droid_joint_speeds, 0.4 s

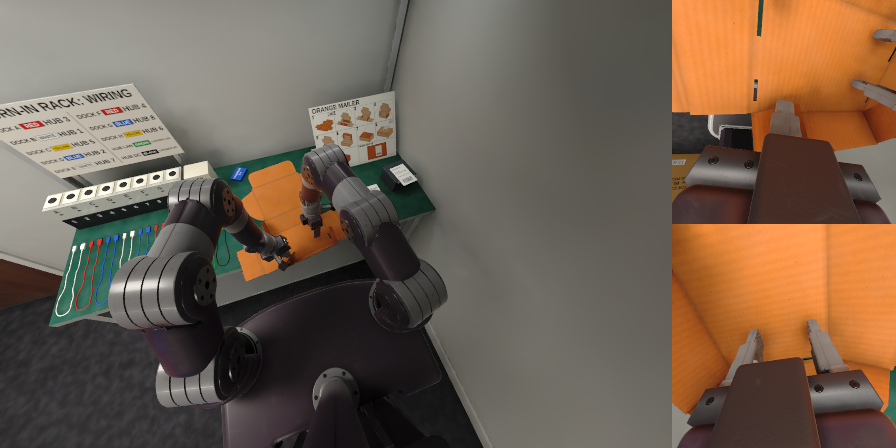R joints -14 68 10 82 8 20 -92, 479 -76 815, 0 4 -100, 99 15 0, 59. L joints -13 35 53 87 109 16 -86, 387 54 845, 12 -30 -95, 14 -94 31, 0. Torso joints 798. Base. Camera 3 -20 1658, 48 -16 -86, -32 -95 0

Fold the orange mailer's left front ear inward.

[0.00, 0.00, 0.00, 0.00, 0.00, 0.00, 0.00, 0.38, -0.05, 0.05, -0.01, -0.02, -0.02, -0.01, 0.06, 1.00, 0.000, 0.000, 0.000, 0.000]
